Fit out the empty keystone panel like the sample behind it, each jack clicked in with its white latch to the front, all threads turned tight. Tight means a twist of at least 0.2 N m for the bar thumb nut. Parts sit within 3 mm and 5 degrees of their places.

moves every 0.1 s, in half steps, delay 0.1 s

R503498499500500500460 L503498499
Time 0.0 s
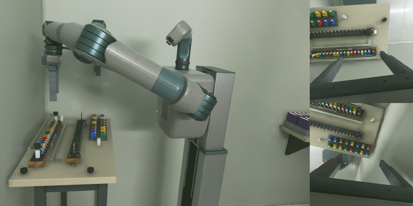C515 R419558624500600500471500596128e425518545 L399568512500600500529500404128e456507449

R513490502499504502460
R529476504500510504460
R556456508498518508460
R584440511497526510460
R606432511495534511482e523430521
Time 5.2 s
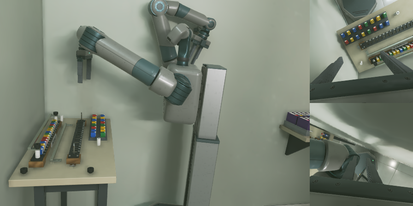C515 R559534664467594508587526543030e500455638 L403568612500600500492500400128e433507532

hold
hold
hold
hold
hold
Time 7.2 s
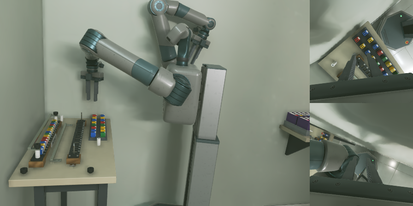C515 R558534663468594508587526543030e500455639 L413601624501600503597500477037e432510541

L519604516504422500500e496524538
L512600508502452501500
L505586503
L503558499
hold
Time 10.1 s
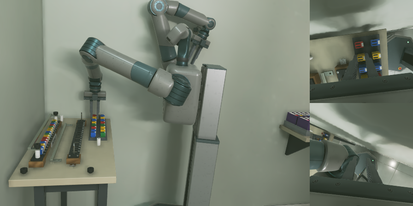C515 R558534664468594508587526543030e500455639 L416628626499600505598500520024e430519550

L501418498
L501396498505500503500
L499392493508500502500
L487412469510500503500e511456438
L471442438511500501500e503474414
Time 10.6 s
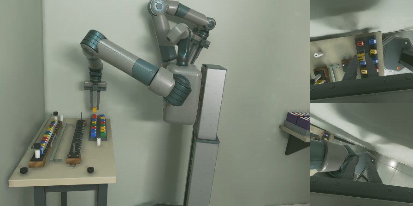C515 R558534664468594508587526543030e500455639 L416612626498600508598500520024e433511545

L456470410511500501500
L448488395511500501500
L445498391511500501500
L450510396510500503500
L465538424
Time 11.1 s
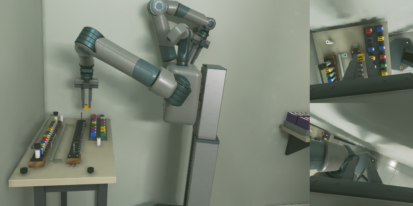C515 R558534663468594508587526543030e500455639 L406606608497599516598500520024e433508525

L480566452504500502500e486540461
L492584480e481544493
L496580494e483540507
L501558498
hold
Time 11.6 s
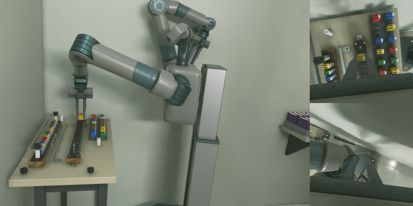C515 R558534663468594508587526543030e500455639 L402620600496598518598500520024e430516515

hold
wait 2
L502498501
hold
hold
L504498502
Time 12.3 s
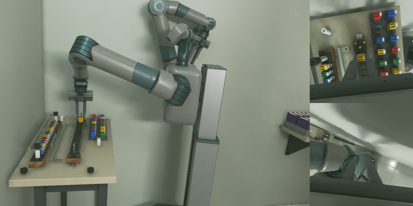C515 R558534663468594508587526543030e500455639 L402622600496598518598500520024e429518516

hold
hold
L502498501
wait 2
L503506499
L505514496
L505516489
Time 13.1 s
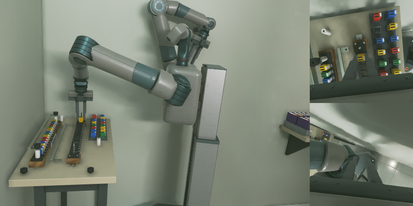C515 R558534663468594508587526543030e500455639 L402622601496598518598500520024e429518516

L505512487498500499500
L502506496486500497500
L499508506471500494500
L500506509470500494500
L500504509
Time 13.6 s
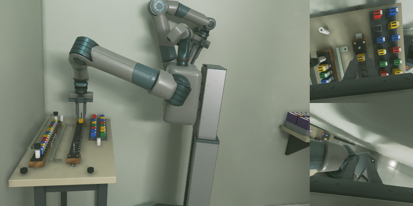C515 R558534663468594508587526543030e500455639 L403625600497599513598500520024e429518520

hold
hold
hold
hold
L502514501
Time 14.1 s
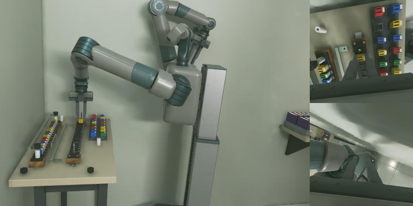C515 R558534663468594508587526543030e500455639 L402625601499600504598500520024e428519527

L503528499
L503532499
hold
L503514499
L503496499
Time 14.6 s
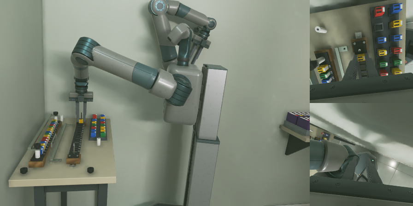C515 R559534663467594508587526543030e500455639 L402626601499600505598500520024e428519527

L503492499
hold
hold
hold
hold
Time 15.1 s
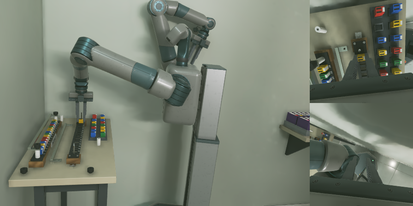C515 R558534663468594508587526543030e500456639 L402626601499600505598500520024e428519526

hold
L503492499500500500513
hold
hold
hold
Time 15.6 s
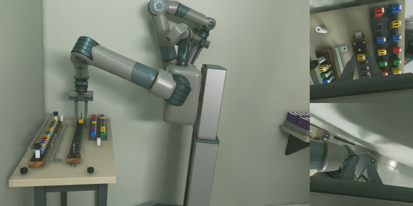C515 R558534663468594508587526543030e500455639 L403625601499600505598500520037e428518526

L503486499
L508460497e510474498
L529446492497500501500
L560452483496500500500
L589472476494500499500
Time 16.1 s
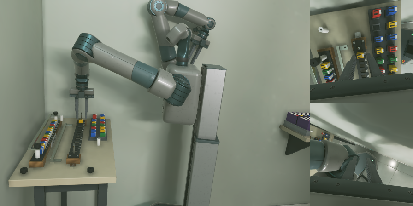C515 R558534663468594508587526543030e500455639 L404619600499600504598500520037e430515525

L605492470492500498500
L595512472
L569534479
L539538489
L519530494
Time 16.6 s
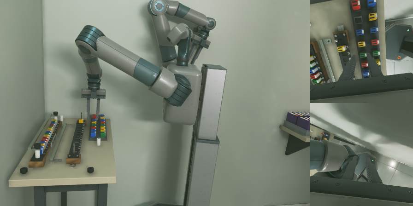C515 R558534663468594508587526543030e500455639 L421620595499600501598501520037e433507524

hold
hold
hold
hold
L502518501e495508511
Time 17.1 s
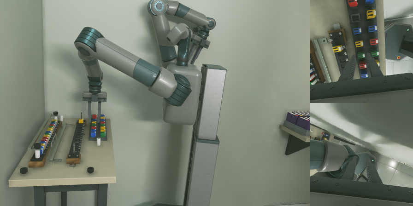C515 R558534663468594508587526543030e500455639 L423623595500600500598500520037e432509524

L499534502
L500540500
L500532500
hold
hold
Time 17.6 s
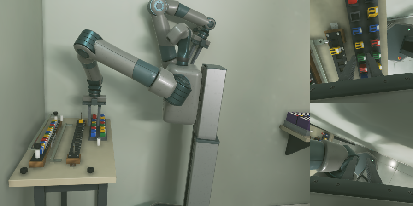C515 R558534663468594508587526543030e500455639 L422629595500600500598500520037e431512526

L503500499
L503500499500500500463
hold
hold
hold
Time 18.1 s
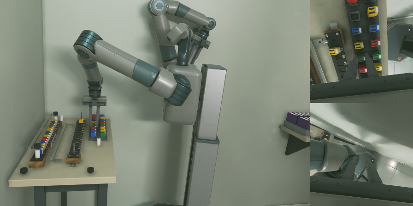C515 R558534663468594508587526543030e500455639 L423629595500600500598500520024e431512527

L501496498
L501488498
L503474499
L502444501502500501500
L497418501506500501500
L470418501510500503500
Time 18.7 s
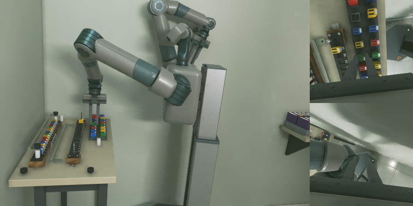C515 R558534663468594508587526543030e500455639 L422625595500600501598500520024e432510525

L441436497514500503500e508494444
L408468496519500503500e496524446
L394496496519500503500
L415528495514500503500
L450550497
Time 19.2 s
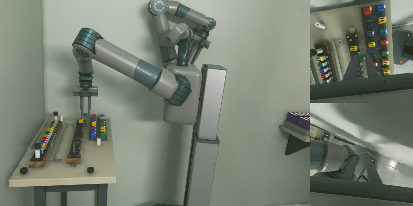C515 R558534663468594508587526543030e500455639 L408616595499599511598499520024e433510515

L481552497
L496542498
L504524493
L504514488497500501500
L502508496486500497500
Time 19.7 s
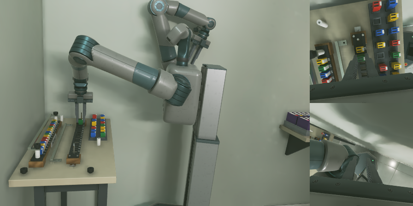C515 R558534663468594508587526543030e500455639 L404624594497599514598500520024e430517514

L501506507471500494500
L500506509470500494500
hold
L501498507
hold
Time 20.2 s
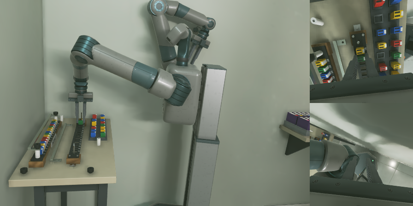C515 R558534664468594508587526543030e500455639 L404625595501600499598499520024e429517524

hold
hold
L502512501
L503526499
L503530499
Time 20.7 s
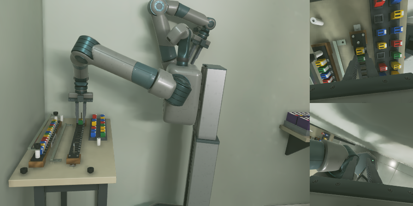C515 R558534663468594508587526543030e500455639 L404626595500600499598500520024e429518525

hold
L503512499
L503496499e504492502
L503492499
hold
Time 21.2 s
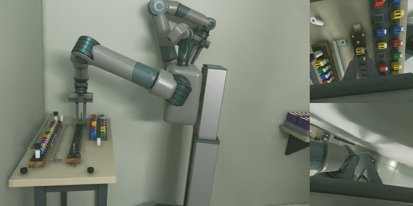C515 R558534663468594508587526543030e500455639 L404626595500600500598500520024e428518525

hold
hold
hold
hold
L502490501500500500513
hold
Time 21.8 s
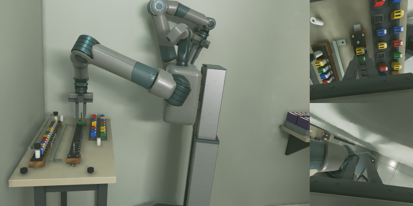C515 R558534663468594508587526543030e500455639 L404626595500600500598500520024e429517525

L503494499
hold
L503480499
L502440501504500502500
L507412513508500502500
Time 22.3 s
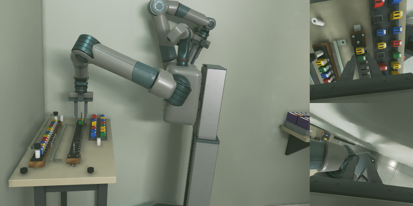C515 R558534663468594508587526543030e500455639 L404624595500600500598500520037e429516524

L519406534512500504500
L536430566516500504500
L551458598518500505500e508476538
L562482621519500503500e503486560
L567494633519500503500e504490576
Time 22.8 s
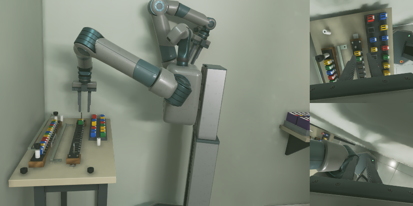C515 R558534663468594508587526543030e500455639 L408610603498600509598500520037e433509523

L570496636521500504500
L572496636521500504500
L567508624521500504500
L557528603516500504500
L540556572513500502500
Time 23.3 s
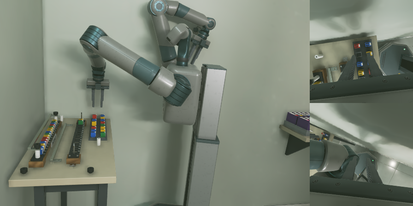C515 R558534664468594508587526543030e500455639 L421609630495598521598500520037e434507540

L522576540
L510572516e489534530
L505548503e493522519
hold
hold
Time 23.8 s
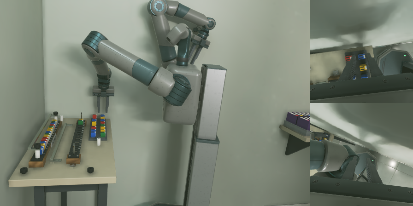C515 R558534664468594508587526543030e500455639 L426622640495596526598500520037e433512550

hold
hold
hold
hold
L502498496
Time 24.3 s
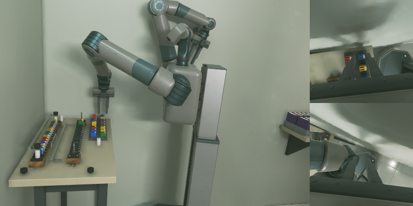C515 R558534664468594508587526543030e500455639 L426622640495596527598500520037e433512550

L502498496
hold
hold
L501518498
L501536498
L501542498
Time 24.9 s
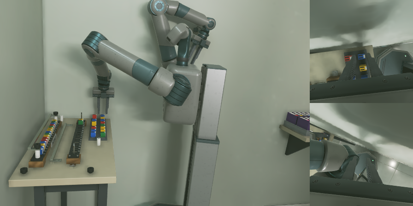C515 R558534664468594508587526543030e500455639 L426624639495596527598500520037e433512550

L501532498
L501516498
hold
hold
L503498499500500500463
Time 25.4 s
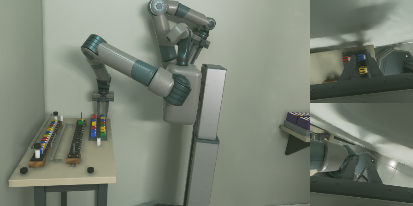C515 R558534664468594508587526543030e500455639 L426629639495596527598500520037e432516551

hold
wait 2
L501496498
L501488498
L502472496
L502442496502500501500
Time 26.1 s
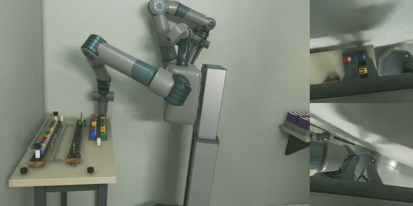C515 R558534664468594508587526543030e500455639 L426629640495596526598500520024e432516551

L499416493504500502500
L489418465505500503500
L477436435506500501500
L461464400508500502500e495486381
L454484378509500500500e495500365
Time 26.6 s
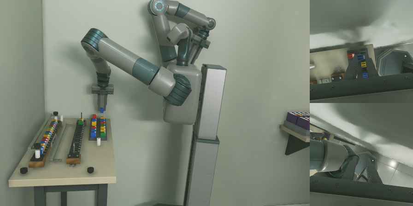C515 R558534664468594508587526543030e500455639 L424616636494596529598501520024e433509543

L449494366508500502500
L448498364508500502500
L449496366508500502500
L449498366508500502500
L450502369508500502500e519540357
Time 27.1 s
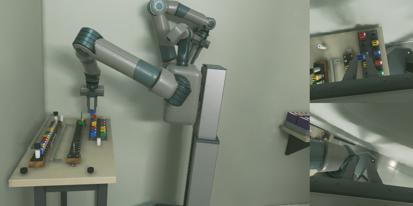C515 R558534663468594508587526543030e500455639 L414614610493593535598500520024e433510514

L454512378508500502500e522542372
L467534411e512544414
L482554448e499542457
L493556478e490532493
L498544495
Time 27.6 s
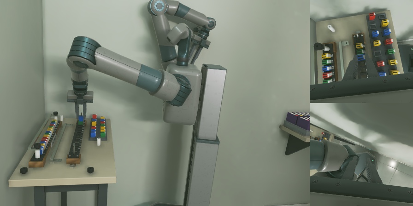C515 R558534663468594508587526543030e500455639 L405618588492591540598500520024e436518491

L504524493
L505512489497500501500
L503508499486500497500
L500510509471500494500
L501510512470500494500
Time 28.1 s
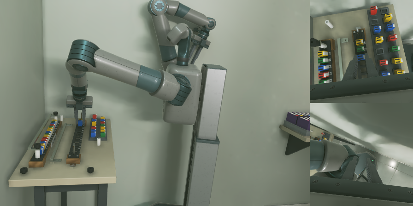C515 R559534663468594508587526543030e500455639 L405623588492592539598500520024e435520491

hold
hold
hold
hold
hold
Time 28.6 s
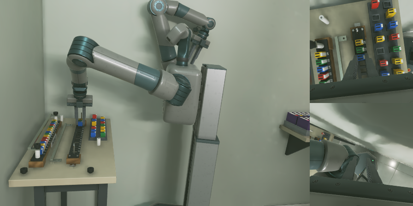C515 R558534663468594508587526543030e500455639 L405625589495596526598500520024e432518501

L502512501
L501526498
L501530498
Le490532497
L501512498e493532487
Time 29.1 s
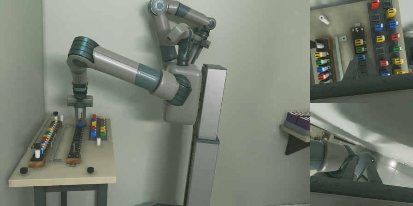C515 R559534663467594508587526543030e500455639 L405625588494596527598501520024e432518500

L501494498
L501492498498500499500
L501490498
hold
hold
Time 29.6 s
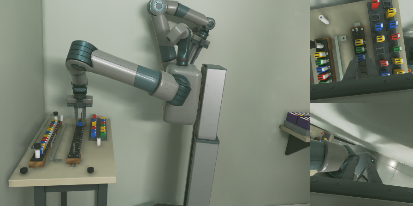C515 R558534663468594508587526543030e500455639 L405625588495596527598500520024e432521498

hold
hold
L501490498500500500513
hold
hold
hold
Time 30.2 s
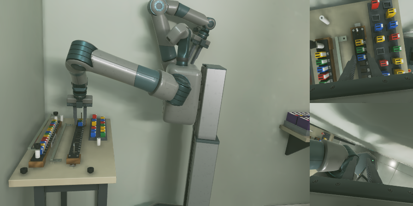C515 R558534663468594508587526543030e500455639 L405625588494596527598500520037e432521498

L502482501
L502448501
L504420509
L507408522
L513426549
